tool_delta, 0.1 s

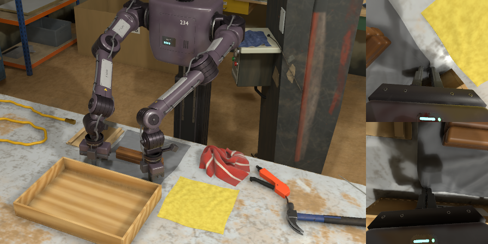R -298 1096 1407, 0 100 0, 98 0 -20, 2. L -75 1100 1325, 0 100 0, 41 0 -91, 20. Base. Camera 1114, 2 53 85, 100 -3 0

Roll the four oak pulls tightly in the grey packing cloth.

R500500500500500500502 L501500502500500500499 B500500500
